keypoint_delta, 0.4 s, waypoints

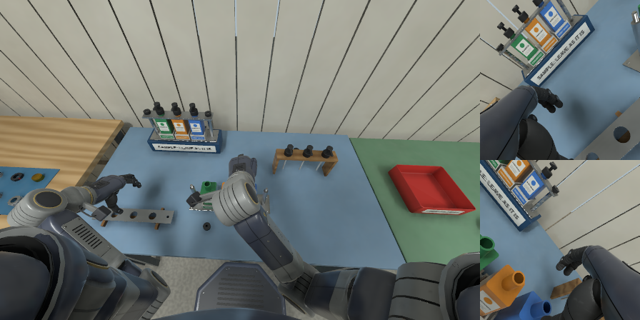R 10 473 287, 21 95 23, -11 -21 97, 71, tips 15 4 125, 24 89 125, 6 89 125, -10 41 62, -22 40 58. L -383 552 258, -2 100 7, -24 6 -97, 82, tips 15 2 124, 24 -95 125, 6 -95 125, -10 -40 66, -22 -39 60. Base. Camera 662, 0 80 61, 100 0 0

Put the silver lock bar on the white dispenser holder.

R593474508499499524457498504t500500500i500500500m500501500r500500503l500500501 L484547480520494477484506492t500500500i500500500m500500500r500500500l500500500 B500500500
